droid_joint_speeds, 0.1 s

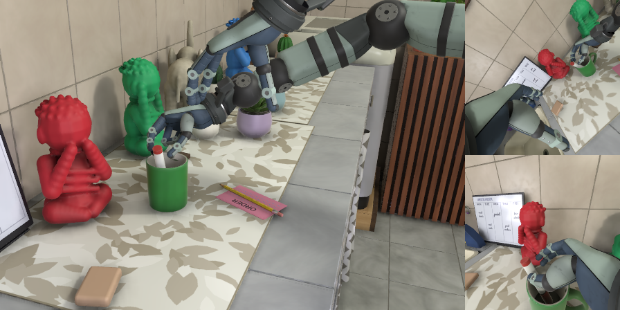R joints 96 15 36 51 -15 -9 6, 731 -56 1001, 11 78 -62, 99 -10 6, 25, tips 13 20 104, 20 59 105, 5 58 105, -8 35 49. L joints 143 22 55 102 59 -9 -12, 541 115 1168, 0 0 -100, -100 0 0, 81, tips 13 10 103, 18 -89 104, 3 -89 105, -11 -90 102. Torso joints 786. Camera 371 675 1343, 27 -88 -40, -95 -30 3

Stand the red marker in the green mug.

[0.43, 0.29, -0.10, 0.47, 0.03, -0.03, -0.01, 0.44, 0.000, -0.039, 0.000, 0.000, 0.028, 0.000, 0.000, 0.033, 0.000, 0.000, -0.008, 0.027, 0.00, 0.01, 0.00, 0.01, 0.00, 0.00, 0.00, 0.00, 0.000, 0.000, 0.000, 0.000, 0.000, 0.000, 0.000, 0.000, 0.000, 0.000, 0.000, 0.000, 0.001]
